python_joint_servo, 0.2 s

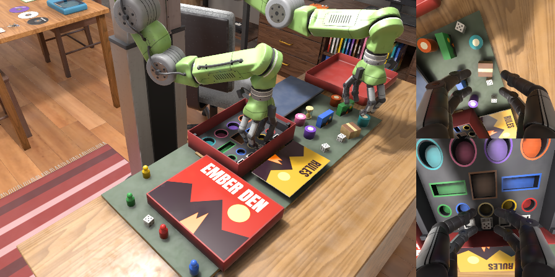R joints -20 9 10 93 123 143 57, 473 -38 863, 2 -2 -100, 6 100 -2, 31, tips 18 -23 147, 18 23 146, -18 23 146, -18 -24 147. L joints 3 31 30 42 133 128 -71, 638 252 927, 0 0 -100, 93 -38 0, 53, tips 18 34 146, 18 -34 147, -18 -34 147, -18 35 147. Torso joints 760. Base. Camera 969 -731 1546, -55 54 -63, 70 71 0
right.servo_j([-0.351, 0.155, 0.168, 1.626, 2.151, 2.496, 1.000])
right.gripper.move(0.031)
right.move_thumb(0.018, -0.023, 0.147)
right.move_index(0.018, 0.023, 0.146)
right.move_middle(-0.018, 0.023, 0.146)
right.move_ring(-0.018, -0.024, 0.147)
left.servo_j([0.053, 0.533, 0.527, 0.730, 2.323, 2.234, -1.240])
left.gripper.move(0.053)
left.move_thumb(0.018, 0.034, 0.146)
left.move_index(0.018, -0.034, 0.147)
left.move_middle(-0.018, -0.034, 0.147)
left.move_ring(-0.018, 0.035, 0.147)
torso.move(0.760)
base.move(0.000, 0.000, 0.000)

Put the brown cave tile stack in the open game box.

right.servo_j([-0.342, 0.149, 0.186, 1.629, 2.123, 2.532, 0.980])
right.move_thumb(0.018, -0.022, 0.146)
right.move_middle(-0.018, 0.022, 0.146)
right.move_ring(-0.018, -0.022, 0.147)
left.servo_j([0.051, 0.532, 0.514, 0.734, 2.335, 2.216, -1.227])
left.move_index(0.018, -0.035, 0.147)
left.move_ring(-0.018, 0.034, 0.147)
